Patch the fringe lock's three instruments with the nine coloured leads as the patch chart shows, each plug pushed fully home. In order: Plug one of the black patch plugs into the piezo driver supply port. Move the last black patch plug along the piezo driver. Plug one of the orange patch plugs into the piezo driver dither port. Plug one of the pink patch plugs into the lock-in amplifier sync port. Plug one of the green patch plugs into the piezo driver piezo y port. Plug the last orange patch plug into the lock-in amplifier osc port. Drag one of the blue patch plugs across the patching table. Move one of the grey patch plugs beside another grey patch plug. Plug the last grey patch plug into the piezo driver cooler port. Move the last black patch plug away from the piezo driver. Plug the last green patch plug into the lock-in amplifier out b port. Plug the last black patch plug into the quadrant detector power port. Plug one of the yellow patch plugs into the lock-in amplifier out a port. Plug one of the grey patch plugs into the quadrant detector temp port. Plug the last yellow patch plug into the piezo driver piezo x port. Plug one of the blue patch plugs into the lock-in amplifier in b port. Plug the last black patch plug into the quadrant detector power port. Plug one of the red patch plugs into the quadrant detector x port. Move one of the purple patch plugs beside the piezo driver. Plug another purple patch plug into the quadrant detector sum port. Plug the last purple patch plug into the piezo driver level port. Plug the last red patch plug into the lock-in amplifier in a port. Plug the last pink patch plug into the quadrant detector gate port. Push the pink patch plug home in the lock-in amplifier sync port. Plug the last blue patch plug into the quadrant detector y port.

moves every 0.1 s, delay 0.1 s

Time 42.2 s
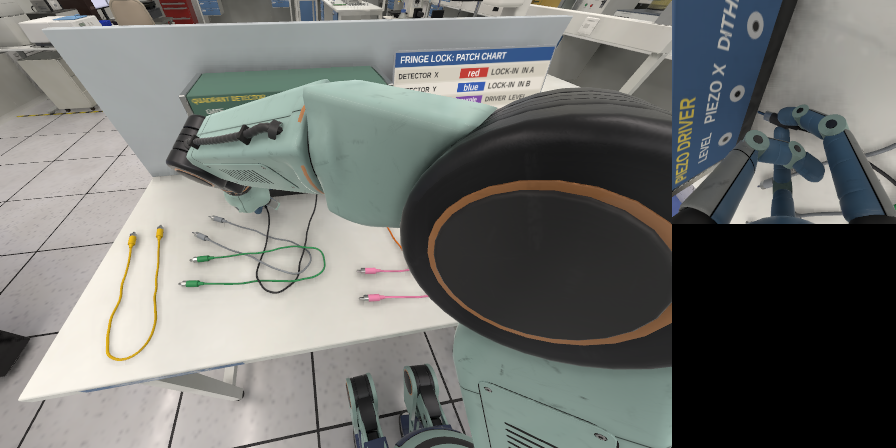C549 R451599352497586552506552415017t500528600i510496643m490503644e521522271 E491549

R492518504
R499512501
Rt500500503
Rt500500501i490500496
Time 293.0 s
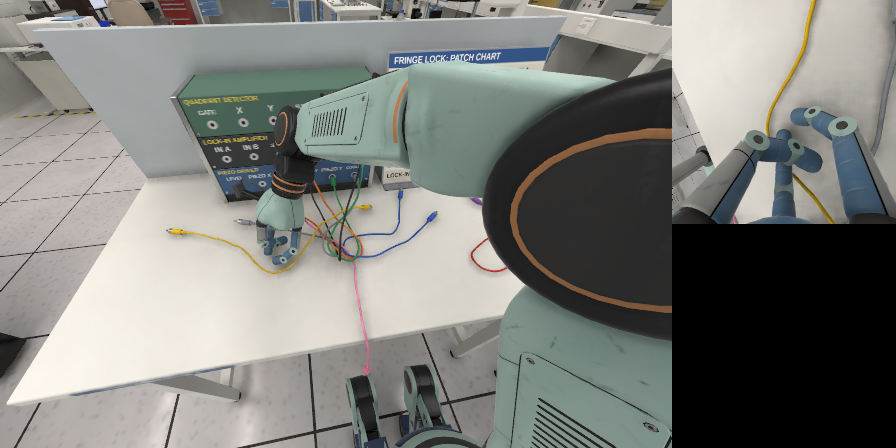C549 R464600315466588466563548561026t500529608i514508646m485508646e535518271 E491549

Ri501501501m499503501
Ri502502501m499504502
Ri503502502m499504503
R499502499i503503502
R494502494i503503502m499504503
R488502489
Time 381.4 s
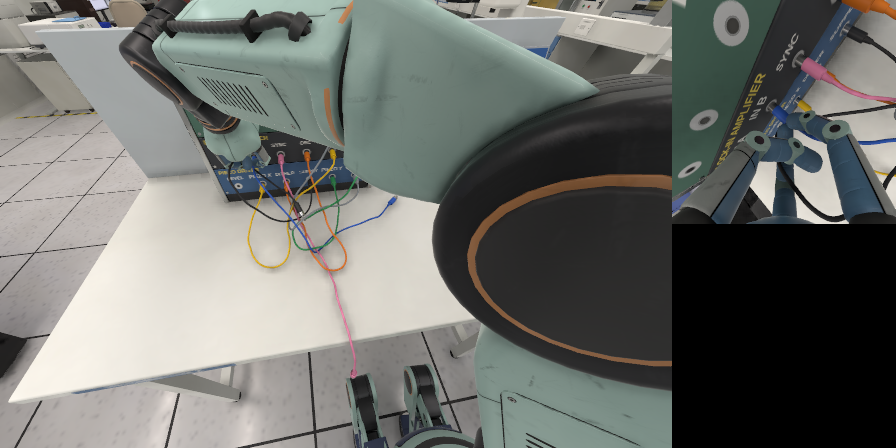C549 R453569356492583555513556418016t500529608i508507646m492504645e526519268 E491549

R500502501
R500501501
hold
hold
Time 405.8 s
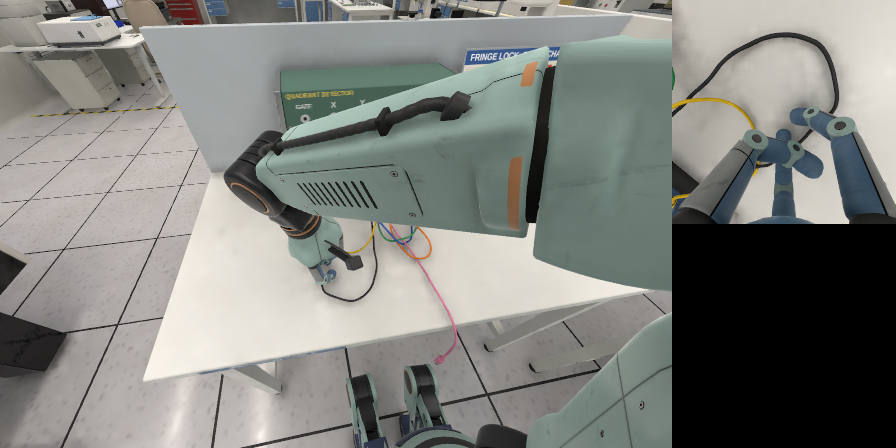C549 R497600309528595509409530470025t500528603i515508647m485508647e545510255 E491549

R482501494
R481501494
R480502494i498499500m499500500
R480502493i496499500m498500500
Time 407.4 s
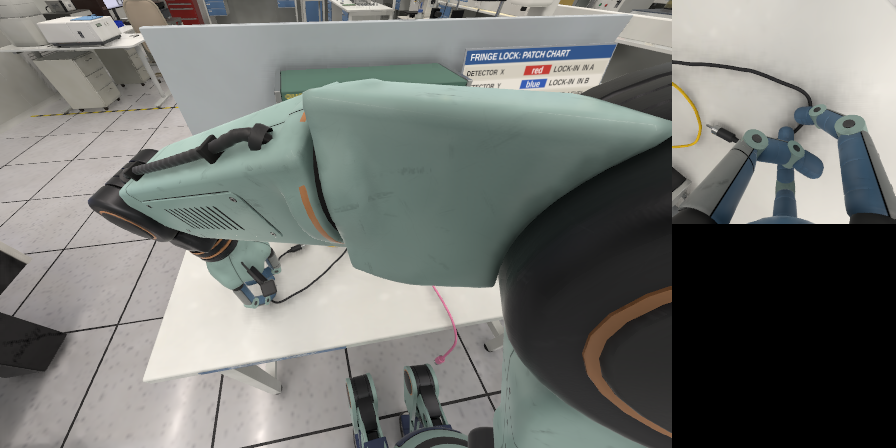C549 R469601300528595509409530470026t500528603i518511646m489509646e528515261 E491549

Ri495496501m494499500
Ri493496500m496499499
R501495501i492495500m498498499
R501481501i494498500m500499500
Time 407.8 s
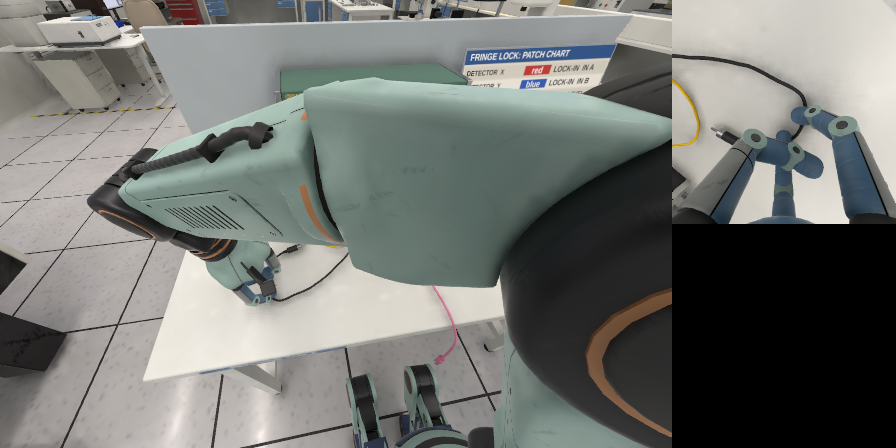C549 R469600300528595509409530470025t500528603i513506647m483508646e528515261 E491549

R500472500i500501500m502500501
R500472499500501500500i504503500
R500481500i505503500m502501500
hold
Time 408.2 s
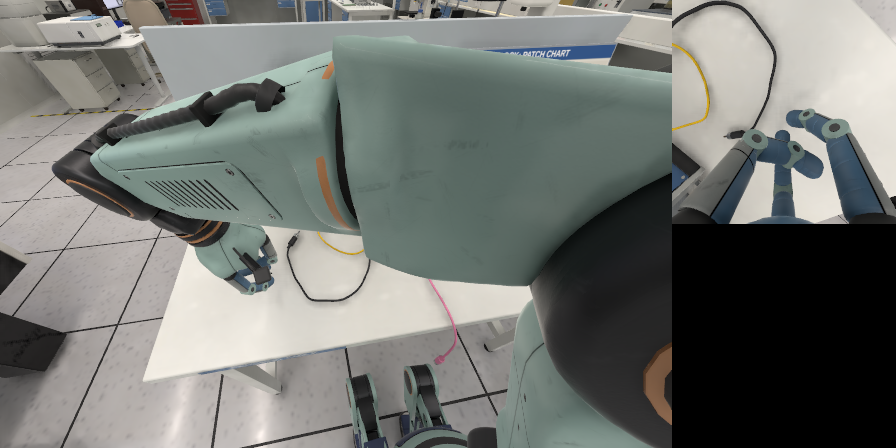C549 R469590300528596509409530471024t500528603i512507647m484508647e530514260 E491549

Ri502501500
hold
R500500500
R500499500
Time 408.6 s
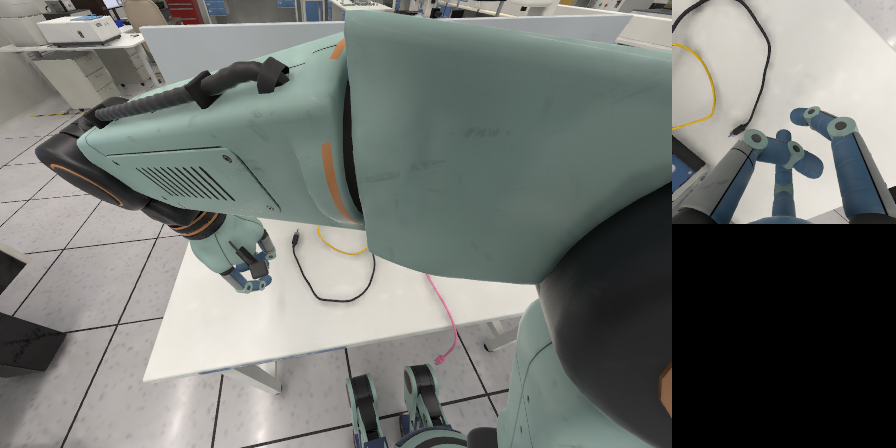C549 R469589300528595509409530471025t500528603i514508647m485508646e530514260 E491549

R500497500
hold
hold
hold
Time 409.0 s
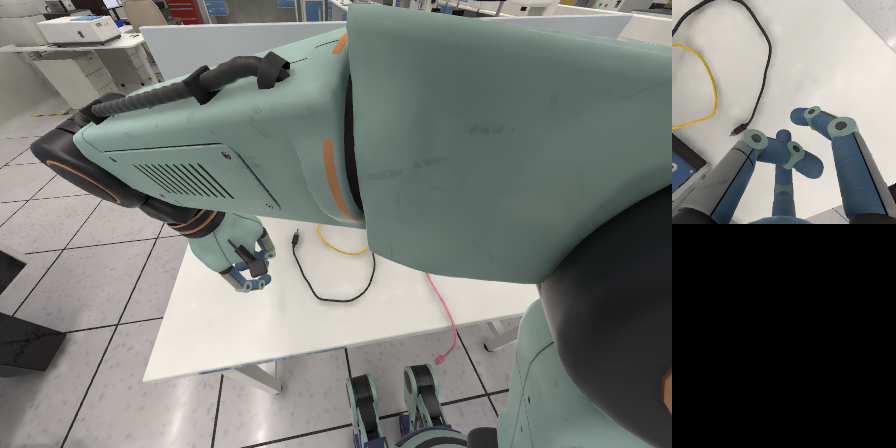C549 R469588300528595509409530471026t500528603i514508647m485508646e530514260 E491549

hold
R500501504503493499500
R501502508506486498500
R502502511509479496500
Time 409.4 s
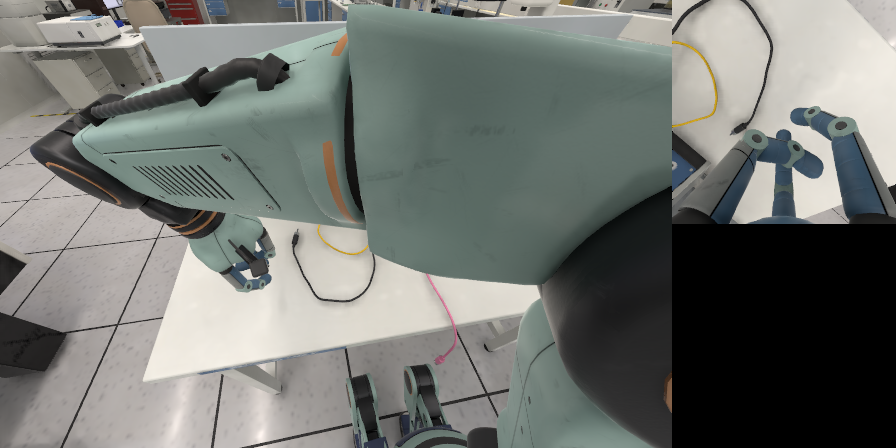C549 R469588302529595514412532465026t500528603i514508647m485509646e531514259 E491549

R502503513512474495500
R502504515513470494500
R503503516512468492500
R503503516511469491500
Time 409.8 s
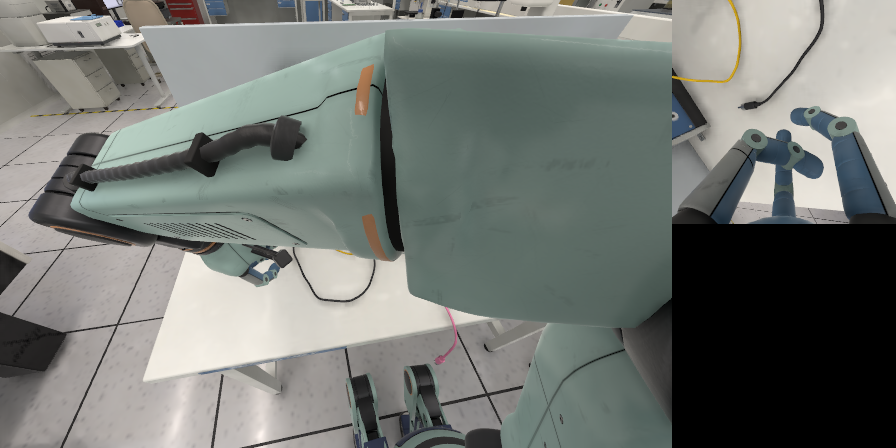C549 R470590309524587543439548437026t500528603i514508647m485509646e535512257 E491549

R502504515511469491500
R503504514510470490500
R503503513509472490500
R502502511507477492500
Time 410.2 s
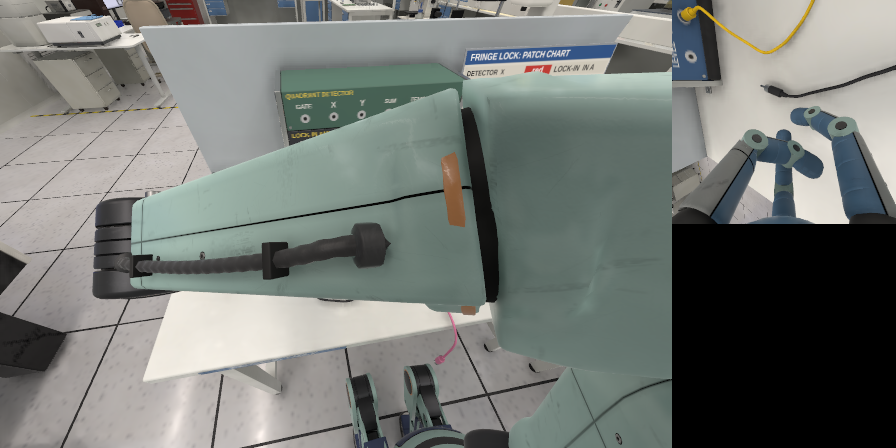C549 R471591316514578562474563427026t500528603i514508647m485509646e541510255 E491549

R502502508505483494500
R501501504503491497500
hold
hold
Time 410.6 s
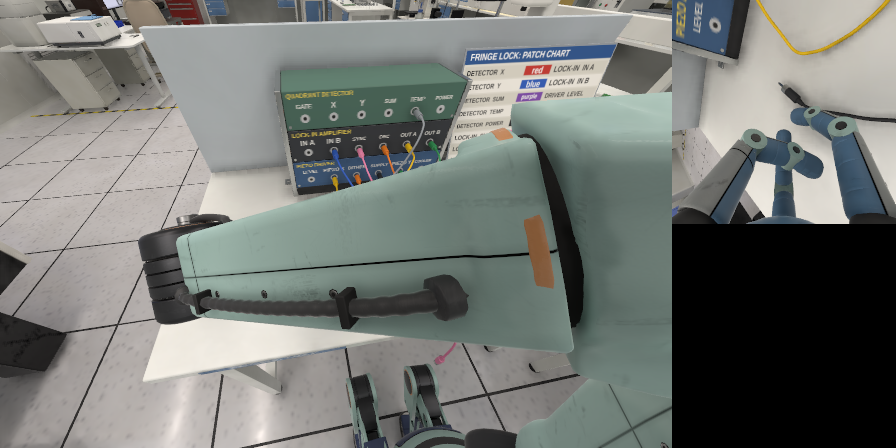C549 R471591319505573568494569428026t500528603i514508647m485509646e544510254 E491549

hold
R504506508
R508512515501501500500
R510517518
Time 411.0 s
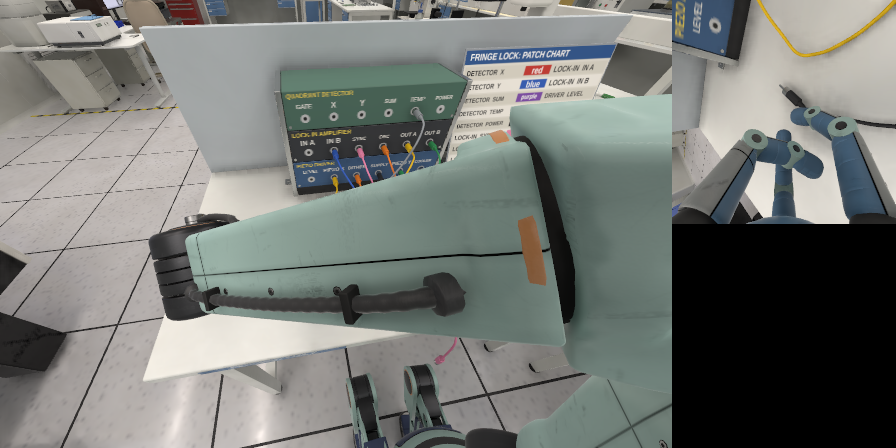C549 R473594322506572569494569428026t500528603i514508647m485509646e544510254 E491549

R509519517500501500500
R506519512
R502516506
R501510502
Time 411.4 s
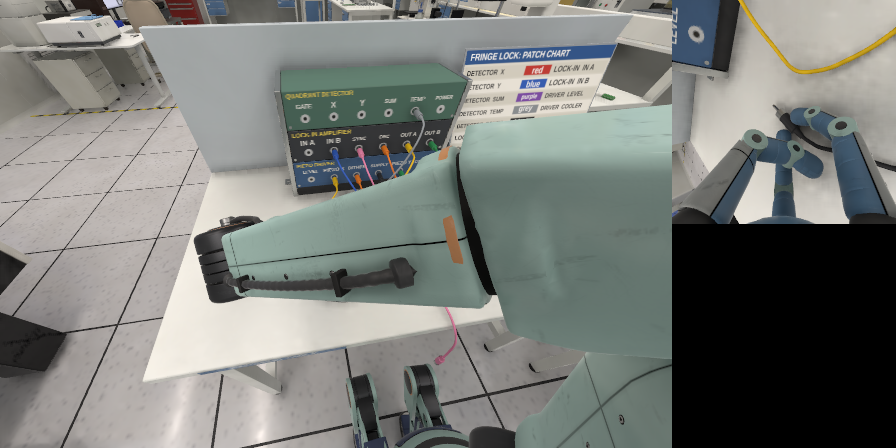C549 R475601327506572569493569428023t500528603i514505645m485506645e541511256 E491549

Ri502506501m499505502
Ri504512503m499510504
Ri506517505m500515504
Rt500500499i507521505m500517504
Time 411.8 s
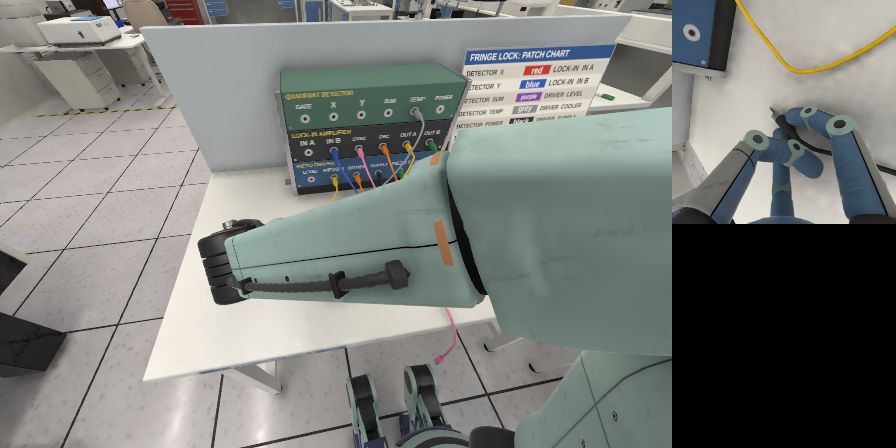C549 R475601327506572569493569428022t500528603i514504645m486504645e541511256 E491549

Ri508522505m498518504
Ri506520504m500517503
Ri483497492m518497491
Rt500500501i483497493m519496490
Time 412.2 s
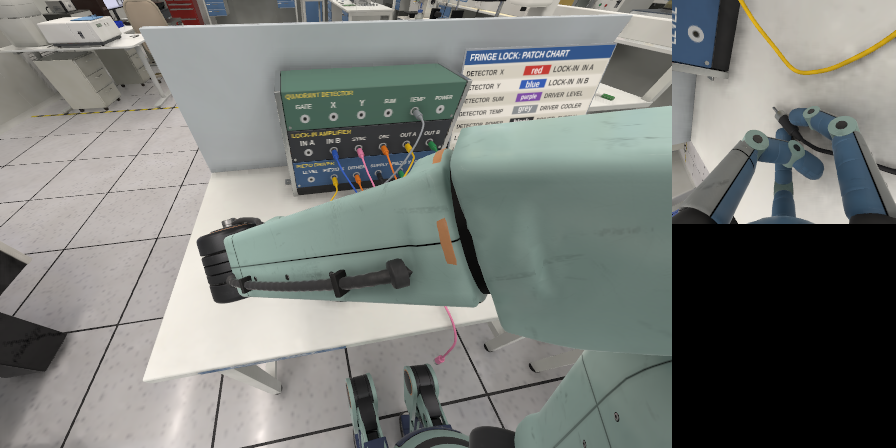C549 R475601328506572569493569428022t500528602i513507645m488506646e541511256 E491549

hold
Ri486502495m514501493
Ri486504496m514502494
Rt500500498i487505496
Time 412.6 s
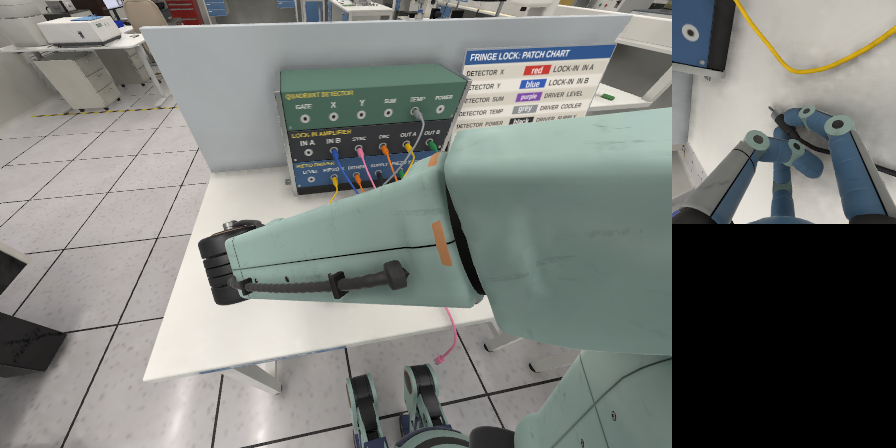C549 R476602327506572569493569428018t500528602i512502644m489503643e541511256 E491549

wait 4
R500501501
R500499501
R500497501
R500494500
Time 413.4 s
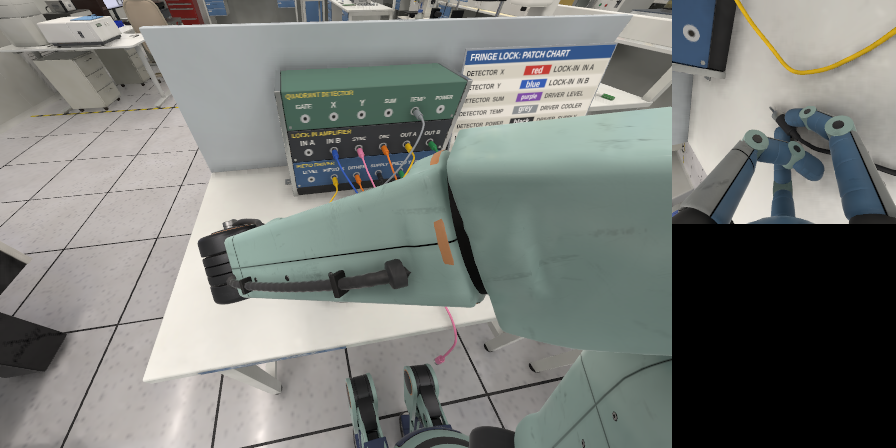C549 R476601327506572569493569428019t500528601i512504645m489505644e541511256 E491549

R500491500
R500486500t500500499i486499494
R502473500500499499500i485497493
R504459500500498499500
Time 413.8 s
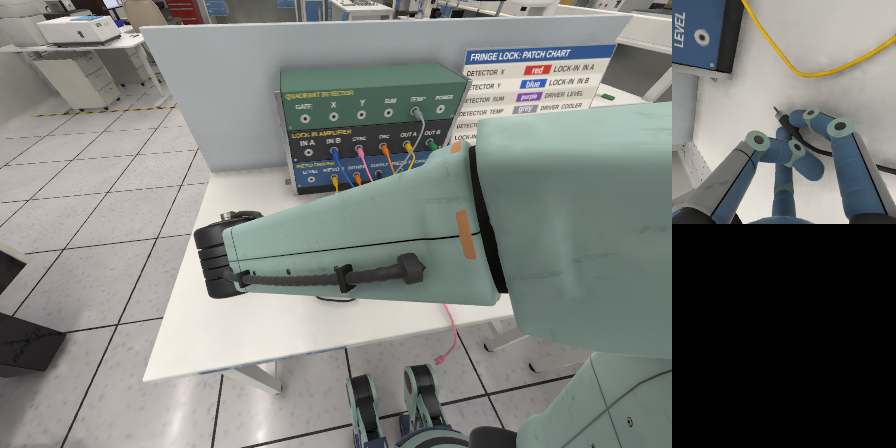C549 R476596327506572569494569428020t500528600i512508646m490506644e544510254 E491549

R508450500500497500500t500500501i484496493
R512447501499495500500
R515447502499493499500t500500502m514500494
R515446502500492499500
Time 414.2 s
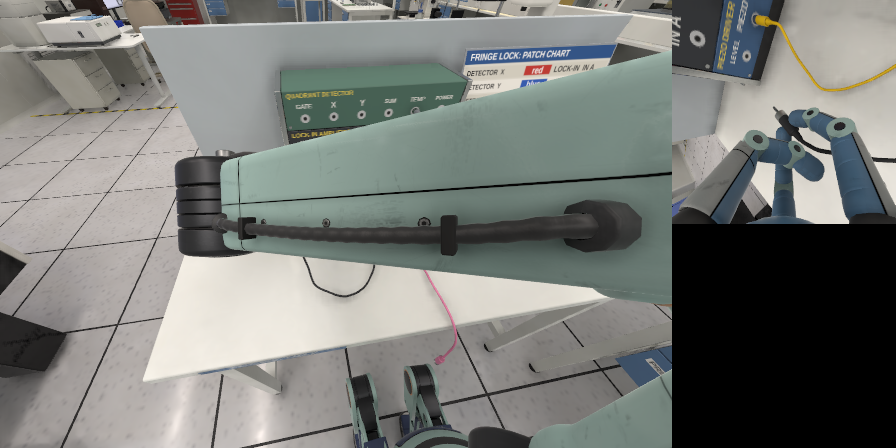C549 R480575328502573568499568427020t500528601i512508646m490506644e557508248 E491549

R514448501500492500500
R513452501500491500500
R512459501501492500500
R509470501501494501500
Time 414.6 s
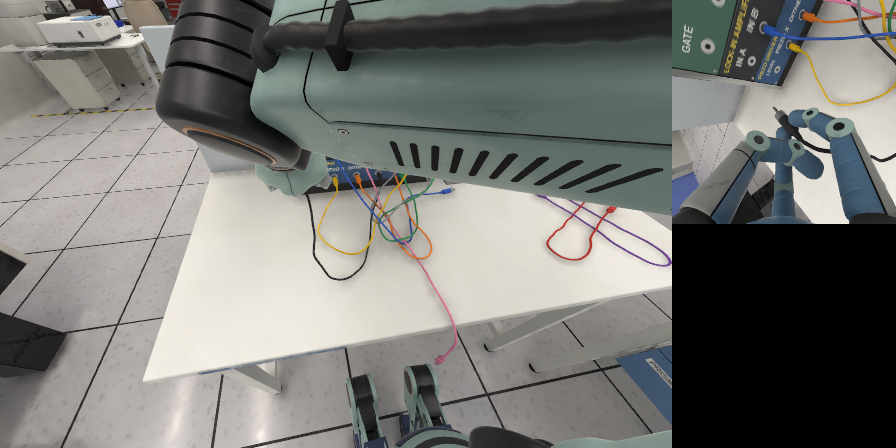C549 R485553328493573568508568427020t500528602i512508646m489506645e566508242 E491549

R504484501
R501494500
hold
hold
